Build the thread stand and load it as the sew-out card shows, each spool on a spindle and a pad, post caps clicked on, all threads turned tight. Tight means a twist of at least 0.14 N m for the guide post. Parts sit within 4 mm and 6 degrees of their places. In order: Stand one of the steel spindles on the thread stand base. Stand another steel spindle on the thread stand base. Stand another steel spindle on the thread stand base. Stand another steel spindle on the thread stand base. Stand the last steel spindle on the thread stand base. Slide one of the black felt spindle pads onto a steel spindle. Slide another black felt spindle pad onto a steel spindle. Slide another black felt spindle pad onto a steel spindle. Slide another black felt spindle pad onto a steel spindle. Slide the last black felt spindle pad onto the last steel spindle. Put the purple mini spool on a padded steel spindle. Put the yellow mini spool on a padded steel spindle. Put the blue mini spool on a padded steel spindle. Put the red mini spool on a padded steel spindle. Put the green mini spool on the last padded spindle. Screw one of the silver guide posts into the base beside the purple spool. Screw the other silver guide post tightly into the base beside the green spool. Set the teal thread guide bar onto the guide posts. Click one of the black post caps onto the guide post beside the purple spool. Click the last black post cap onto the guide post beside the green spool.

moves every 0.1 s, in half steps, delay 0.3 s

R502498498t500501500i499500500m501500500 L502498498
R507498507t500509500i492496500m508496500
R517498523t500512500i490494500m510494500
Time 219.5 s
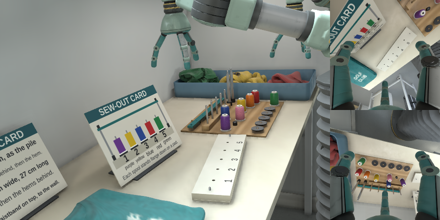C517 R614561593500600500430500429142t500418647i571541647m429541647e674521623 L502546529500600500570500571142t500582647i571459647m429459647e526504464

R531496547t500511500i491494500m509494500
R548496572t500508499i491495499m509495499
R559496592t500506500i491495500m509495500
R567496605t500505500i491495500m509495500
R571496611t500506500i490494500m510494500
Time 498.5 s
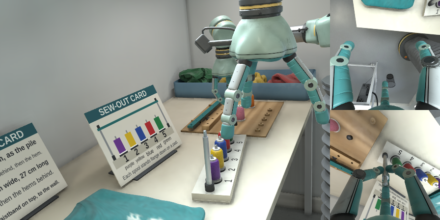C517 R541587546500600500463500407007t500489645i512503646m491508646e581544602 L531546384500600500487500599142t500582647i571459647m429459647e596505362

R505496497500518500500t501518489i470496481m519476481
R504496499500518500500
R502496498500500500500
Rt501518489i469498481m519475481
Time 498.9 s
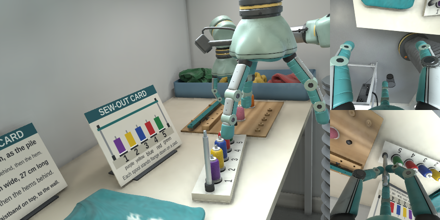C517 R541587546500600500452499412007t500489645i512503646m491508646e581545602 L531546384500600500487500599142t500582647i571459647m429459647e596505362

hold
hold
Rt501518489i469499481m518474481
Rt501518489
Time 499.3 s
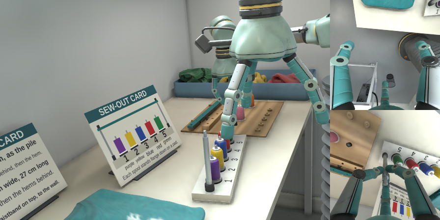C517 R541587546500600499449500414007t500489645i512503645m491508646e581545602 L531546384500600500487500599142t500582647i571459647m429459647e596505362

R502496498500508500500t501518489m518473481
R502496498500520500500t502518489
R502498498500530500500t502518489i468500481
R502496498500534500500t502518489m517472480
R504496499500528500500t502518489i468501481
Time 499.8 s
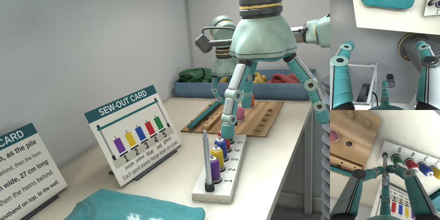C517 R541587546500600499450499413007t500489645i511503645m491508646e581545602 L531546384500600500487500599142t500582647i571459647m429459647e596505362

Rt502518489
Rt502518489m517471480
R502496500t502518489
Rt502518489
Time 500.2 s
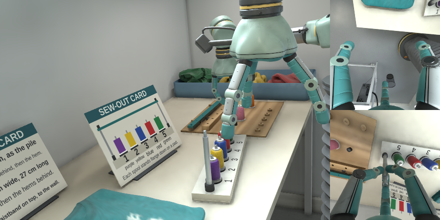C517 R541587546500600499436499423007t500489645i511503645m491508646e581546601 L531546384500600500487500599142t500582647i571459647m429459647e596505362

Rt502518489
Rt501512494i478500489m513480488
Rt500503499i494500498m503495498
R502488498t500499500i501501500m499500500
R502472498t500498500i502502500m498501500
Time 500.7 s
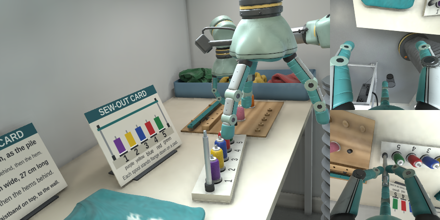C517 R541587546500600499434499425007t500489645i511503645m491507646e581546601 L531546384500600500487500599142t500582647i571459647m429459647e596505362

R502450500t500497499i502502499m497501499
R501422508t500495499i504503499m494502499
R501414520500494500500t500485500i511508500m487506499
R497438548500480500500t500483501i514510501m485507500e521444521 Le493502505
R495476572500466500500i511509501
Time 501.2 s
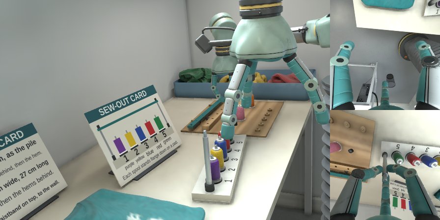C517 R541584546500600499433499425013t500486646i514505646m488509647e581544601 L531546384500600500487500599142t500582647i571459647m429459647e596505362

R494506584500456500500t500494501
R494520584500452500500
R495524578500452500500
R495526574502452500500m499500500
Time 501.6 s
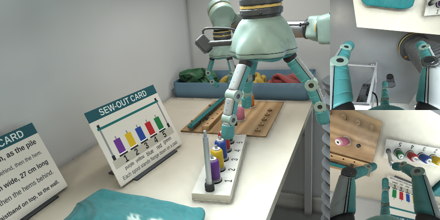C517 R540573553500600499441499419044t500469646i526514646m474516646e584535604 L531546383500600500487500599142t500582647i571459647m429459647e596505362

R494524570502452502500
R494524568502452502500
R494522566500452500500
R497522564500452500500
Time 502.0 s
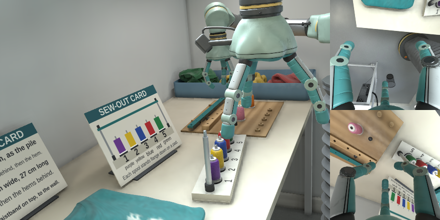C517 R539577567500600499466499406049t500467647i528516646m472517646e592535610 L531546384500600500487500599142t500582647i571459647m429459647e596505362

R497520564500452500500
R497522562502452502500
R495520562502452502500
R495522562502452500500
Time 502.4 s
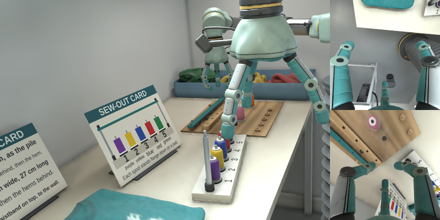C517 R537582578500600499494499400049t500467647i528516646m472517646e597535613 L531546384500600500487500599142t500582647i571459647m429459647e596505362

R497520562500452500500
R497522562500452500500
R497522564500452500500
R495522564502452500500
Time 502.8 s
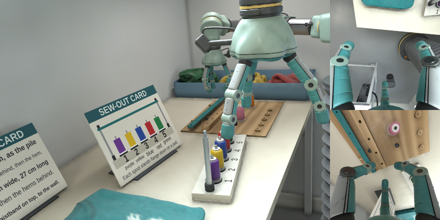C517 R536586589500600500522500402049t500467647i528516646m472517646e601536615 L531546384500600500487500599142t500582647i571459647m429459647e596505362

R494522566502452502500
R496522566500452502500
R496526566500452502500
R496530568500452500500
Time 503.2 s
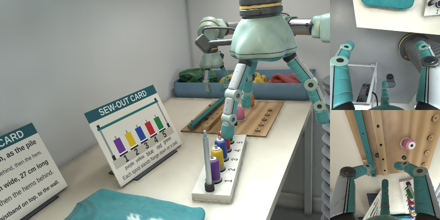C517 R535590600501600499549499413049t500467647i528516646m472517646e604536616 L531546384500600500487500599142t500582647i571459647m429459647e596505362

R494536568502452500500
R494544568502454500500
R495556564502458502500
R496564556500464502500
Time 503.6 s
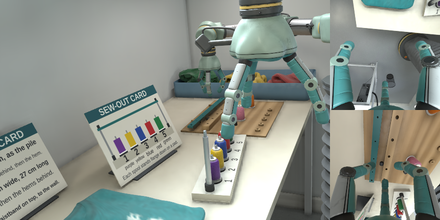C517 R534595612500600499571499430049t500467647i528516646m472517646e605537617 L531546384500600500487500599142t500582647i571459647m429459647e596505362

R499560536
R501546518
R503526507502498500500
R502508500
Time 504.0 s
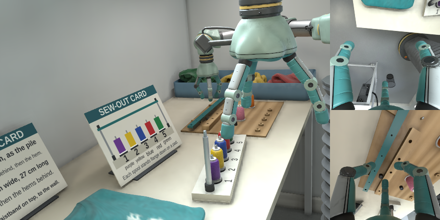C517 R532604623500600499587499450049t500467647i528516646m472517646e603539616 L531546384500600500487500599142t500582647i571459647m429459647e596505362

hold
hold
R502496498
hold
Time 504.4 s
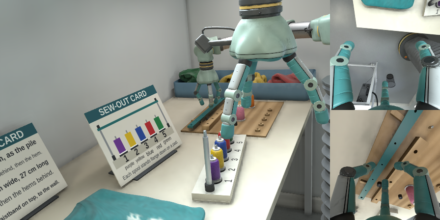C517 R532611626500600499589499454049t500467647i528516646m472517646e602541615 L531546384500600500487500599142t500582647i571459647m429459647e596505362

hold
R503494496
hold
hold
R502496498
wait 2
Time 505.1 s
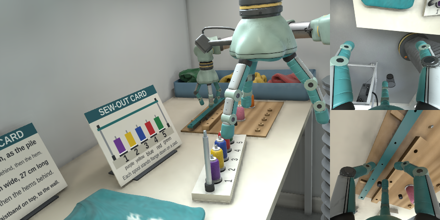C517 R532611626500600500589500454049t500467647i528516646m472517646e602541615 L531546384500600500487500599142t500582647i571459647m429459647e596505362

R502508498
R502518498
R500530498
R500536500500498502500
R500536498
R502528498
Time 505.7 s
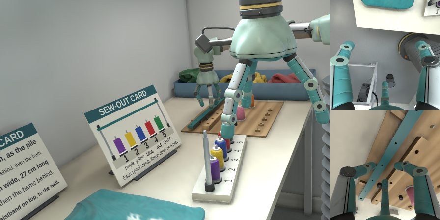C517 R532613626500600500589500454049t500467647i528516646m472517646e601542615 L531546384500600500487500599142t500582647i571459647m429459647e596505362

R502516498
hold
hold
hold
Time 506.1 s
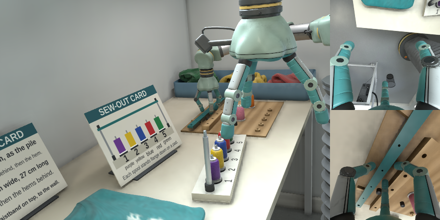C517 R532619626500600499589500455049t500467647i528516646m472517646e600544615 L531546384500600500487500599142t500582647i571459647m429459647e596505362

Rt500505500i497498500m503498500
Ri496498500m504498500
Rt500505500m504498500
Rt500505500i496498500m504498500
Rt500505500i496498500m504498500
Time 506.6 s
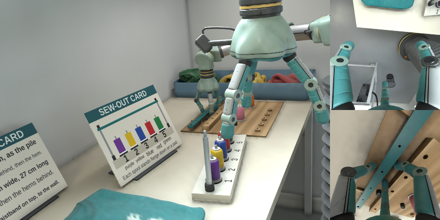C517 R532620626500600499589500455046t500469647i527515646m473516646e600545614 L531546384500600500487500599142t500582647i571459647m429459647e596505362

Rt500505500i496498500m504498500
Rt500501500i496498500m504497500
Ri496497500m504497500
Ri496497500m499500500
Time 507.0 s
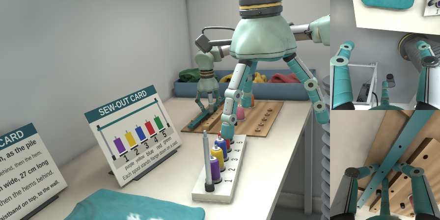C517 R532620626500600499589500455036t500475647i523513646m477514646e600545614 L531546384500600500487500599142t500582647i571459647m429459647e596505362

Ri496497500
Ri495496500
Ri495496499
Ri494496499
Ri494495499
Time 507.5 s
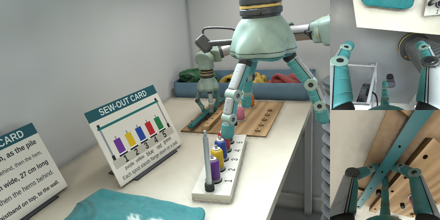C517 R532620626500600499589500455033t500474647i519512647m478513647e600545614 L531546384500600500487500599142t500582647i571459647m429459647e596505362

Ri494495499
Ri494495499
Rt500505498i495495497m504498499
Rt500512495i487491492m512493495
Rt500519492i480486486m519489490
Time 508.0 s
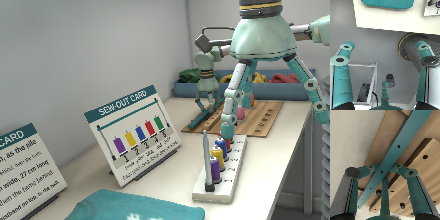C517 R532620626500600499589500455031t500474647i516511648m478513647e600545614 L531546384500600500487500599142t500582647i571459647m429459647e596505362

Rt500520491i479484485m518489490
Rt500520491i484483487m511491494
R502496498i492483492m505493497
Ri494483492m504493497
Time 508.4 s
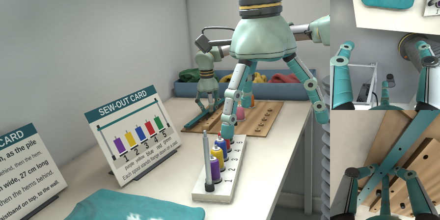C517 R532620626500600499589500455018t500475647i507511645m489509642e600545614 L531546384500600500487500599142t500582647i571459647m429459647e596505362

Ri495482493m504492497
R503494496i495481492
R503478496
R501458490i495480492m503491497
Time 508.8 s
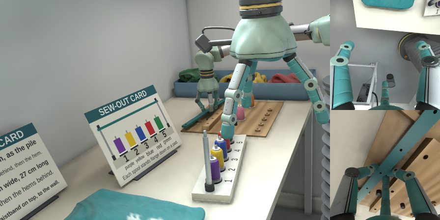C517 R532620626500600499589500455016t500475647i504510644m490508642e600545614 L531546384500600500487500599142t500582647i571459647m429459647e596505362

R497438467502500500500
R493430434502498502500i496479492
R490432405m502492497
R488440389502496502500i497479492m501492498
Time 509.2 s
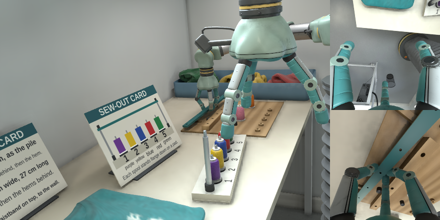C517 R532616625500600499589500455016t500475647i505509644m490508642e601544615 L531546384500600500487500599142t500582647i571459647m429459647e596505362

R485448381502496502500
R484452376502494502500
R484452374501494504500t500522490i497480493m500492498
R486452375
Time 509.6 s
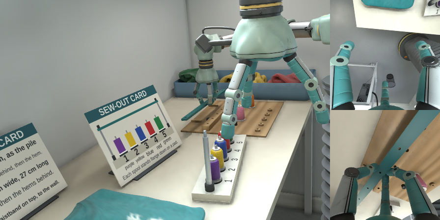C517 R530606610498600501590502456016t500474647i506508644m490507642e602541615 L531546384500600500487500599142t500582647i571459647m429459647e596505362

R488452375501496504500i497481493m499491498
R490452375501494504500
R494452376501494504500
R496452376501494504500
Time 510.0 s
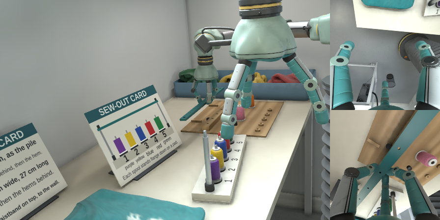C517 R527598589496600502591504459016t500474647i506508644m490507642e597539613 L531546384500600500487500599142t500582647i571459647m429459647e596505362

R498452376501494504500t500523489m498490498
R500454377501494504500
R502452375499494504500e435478444 Le493502505
R504454375499494504500
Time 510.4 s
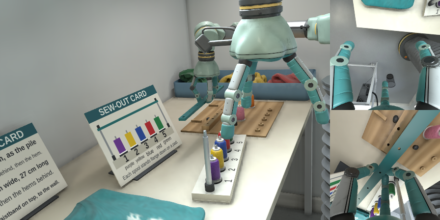C517 R525591568493600503592507462016t500474647i506508644m489507642e588538608 L531546384500600500487500599142t500582647i571459647m429459647e596505362

R508452376501494504500
R510454376t500524489i498482494m498491499
R512454376501496504500
R514454377501496504500
